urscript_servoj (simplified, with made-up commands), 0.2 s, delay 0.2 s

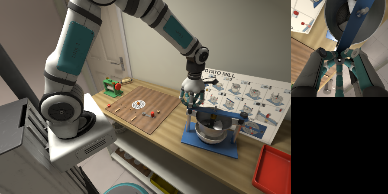R joints 15 28 104 0 48 168, 569 -132 1224, 0 0 -100, -100 5 0, 23, tips 0 -19 145, 19 -6 146, 11 16 145, -12 16 146, -18 -6 145. Torso joints 956. Base. Camera 96 -456 1650, 44 70 -56, 81 -58 -10
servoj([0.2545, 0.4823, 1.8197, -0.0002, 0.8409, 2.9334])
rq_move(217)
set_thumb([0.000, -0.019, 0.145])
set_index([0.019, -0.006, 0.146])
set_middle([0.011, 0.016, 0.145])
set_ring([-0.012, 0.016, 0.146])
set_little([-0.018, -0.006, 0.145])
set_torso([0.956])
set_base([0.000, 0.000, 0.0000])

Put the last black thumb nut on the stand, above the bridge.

servoj([0.2536, 0.4816, 1.8199, -0.0023, 0.8417, 2.7429])
set_thumb([0.000, -0.021, 0.145])
set_index([0.020, -0.006, 0.146])
set_middle([0.011, 0.017, 0.146])
set_ring([-0.012, 0.017, 0.146])
set_little([-0.019, -0.006, 0.145])
